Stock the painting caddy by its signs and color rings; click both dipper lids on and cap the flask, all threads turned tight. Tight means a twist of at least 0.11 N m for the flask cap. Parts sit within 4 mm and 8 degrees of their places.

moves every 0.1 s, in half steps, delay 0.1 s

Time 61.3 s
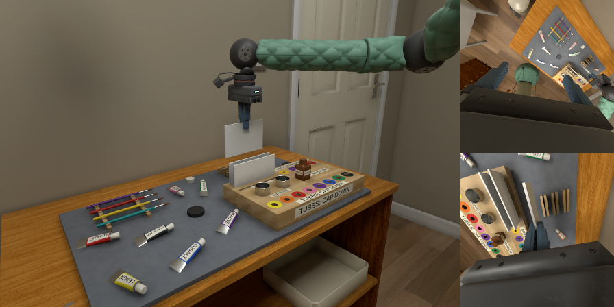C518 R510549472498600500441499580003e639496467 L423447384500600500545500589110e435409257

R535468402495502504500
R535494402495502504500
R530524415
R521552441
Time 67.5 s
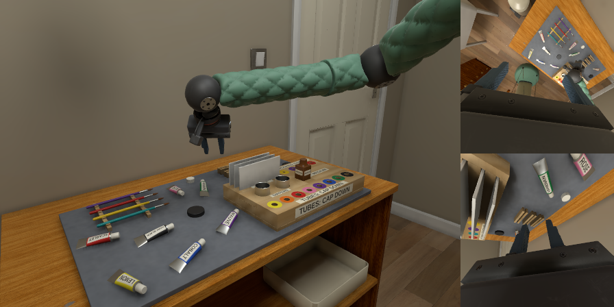C518 R481568462500580560400500500035e601508462 L423447384500600500545500589110e435408258

R467564508516476502500
R488558503508488503500
R497542500503496502500
R501522498
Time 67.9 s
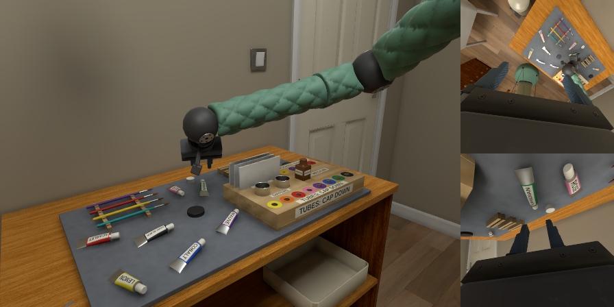C518 R474581464489573567401500484035e599511459 L423447384500600500545500589110e435409258

hold
hold
hold
R502518494500500500496
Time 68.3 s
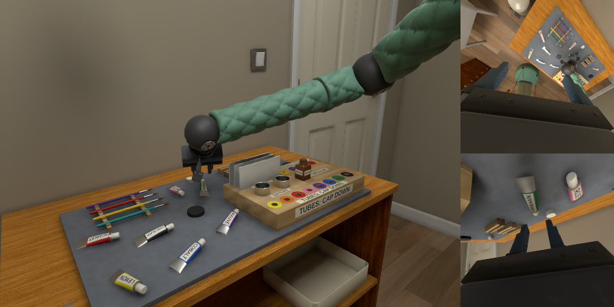C518 R474583464489573567401500484035e599512459 L423447384500600500545500589110e435409258

R502538494
R504548495
R503540500
R502530497e481512489
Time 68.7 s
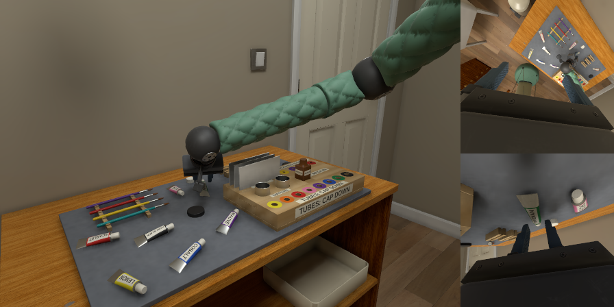C518 R475592464489573567401500484031e599515457 L423447384500600500545500589110e435409258

R501522496
R501510496
hold
hold
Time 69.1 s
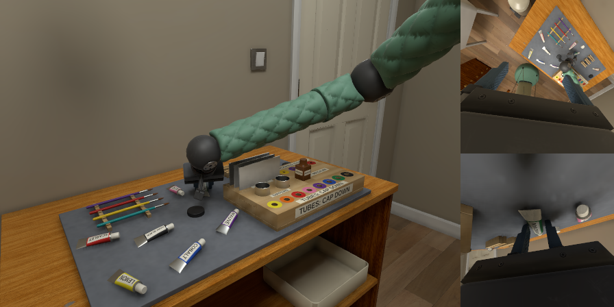C518 R475596464489573567401500484031e598516456 L423447384500600500545500589110e435409258

R501496498500500500497
hold
hold
R501496498500500500497
hold
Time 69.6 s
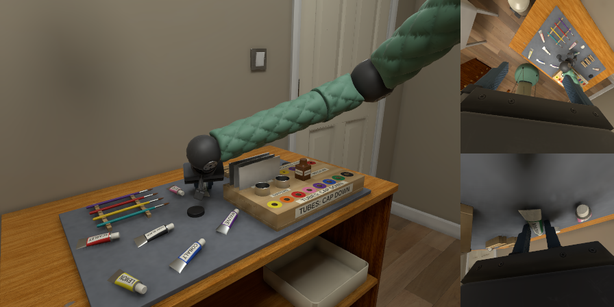C518 R475596464489573567401500484026e598516456 L423447384500600500545500589110e435409258

R501496498500500500497
hold
R501496498500500500497
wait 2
R501494496
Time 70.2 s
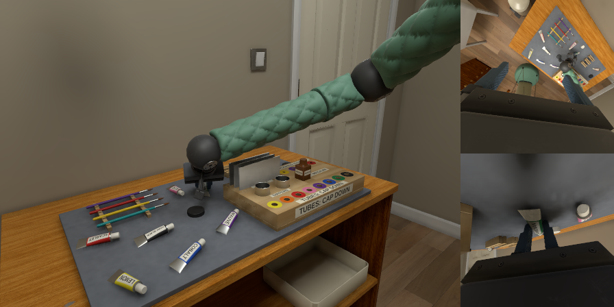C518 R475596464489573567401500484022e598516456 L423447384500600500545500589110e435409258

R501476496
R500452497
R501428498
R504414498
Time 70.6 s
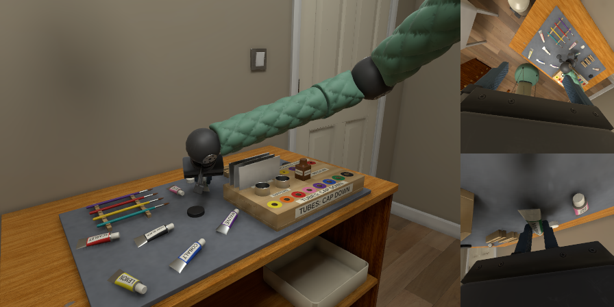C518 R475588464489573567401500484022e599513458 L423447384500600500545500589110e435408258

R511398498496506499500
R525396493490516500500
R554402490478534499500
R585424483466550500500
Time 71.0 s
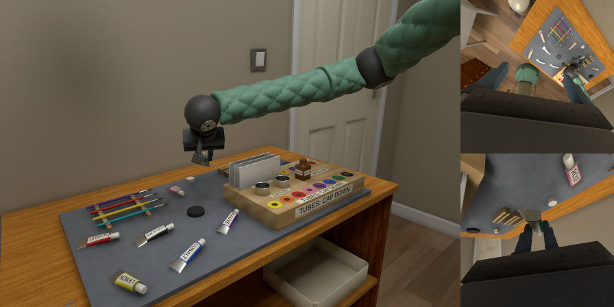C518 R480568463496578562400499495022e603506463 L423447384500600500545500589110e435409258

R605450478455564504500
R615472472451572509500
R620484472451578516500e591496505
R615486472453578523500
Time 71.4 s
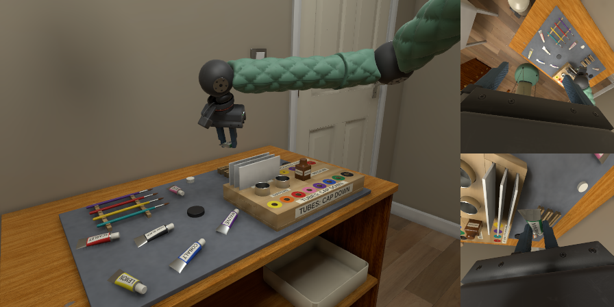C518 R502561458513594531409499542022e620504465 L423447384500600500545500589110e435409258

R608486475457574528500
R599486476463570530500
R584486480470562530500
R575486483476556529500
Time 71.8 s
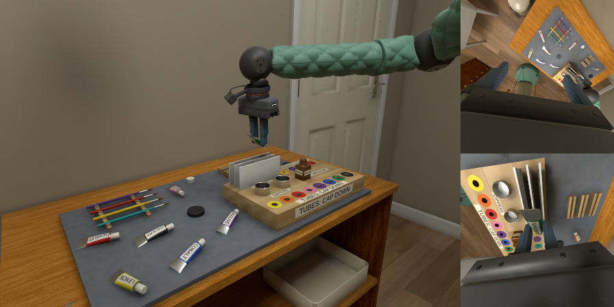C518 R522558454500600501441499580022e648493466 L423447384500600500545500589110e435409257

R567486487481552529500
R561486488486548529500
R556488491490544527500
R555488493493542527500
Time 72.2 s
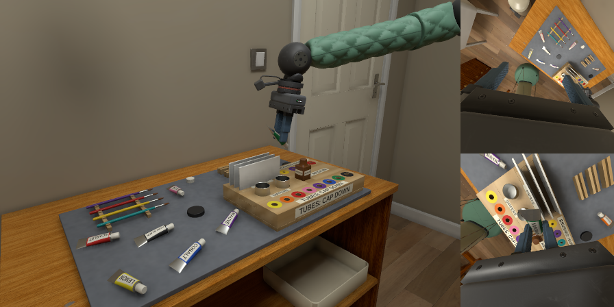C518 R535556452478597494472499596022e668467467 L423447384500600500545500589110e435409258

R552486493493540527500
R551484495495538526500e514354501 Le502506521
R550486497499536524500e510392493
R550486497501536526500e514416488
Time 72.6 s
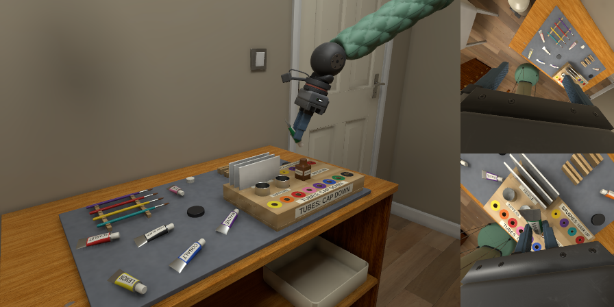C518 R545554451460592500499499600022e673434467 L423447384500600500545500589110e435409257

R551488495499534524500e516442485
R551488495501534523500e525462483
R548488498503534522500
R548488498506534522500
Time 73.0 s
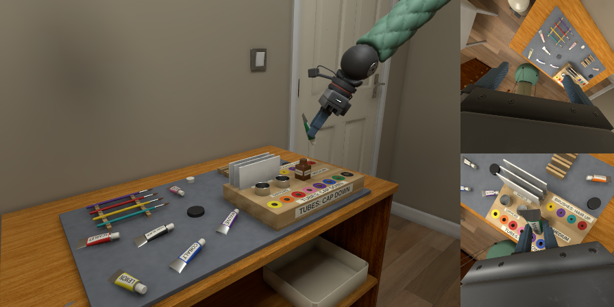C518 R555552451447584513523500597022e678422462 L423447384500600500545500589110e435409258

R547488497507534520500
R547492497509534522500
R556510499512538524500
R564532500515542526500
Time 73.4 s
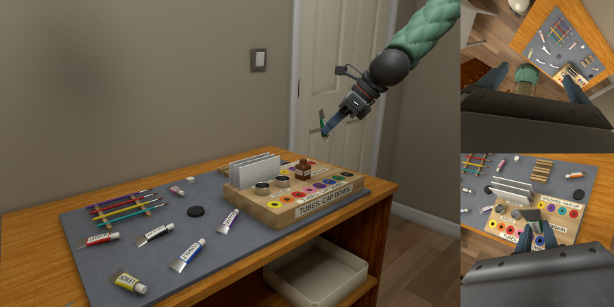C518 R565551451440573532547500588022e686423458 L423447384500600500545500589110e435409258

R561552498515542523500
R544572498511530518500
R526580499507518510500
R513574499
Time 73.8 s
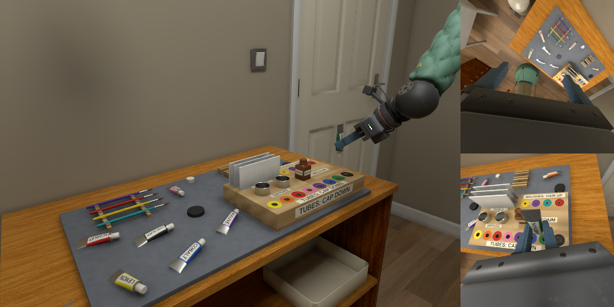C518 R575566451440562551565501576022e682438462 L423447384500600500545500589110e435409258

R504558498
R502542497
R504524495
R504508495
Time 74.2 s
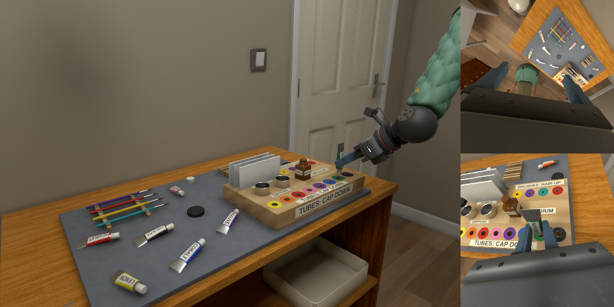C518 R575576452440561552566501575022e679446464 L423447384500600500545500589110e435409258

R501500496
hold
hold
R501496498502502501500
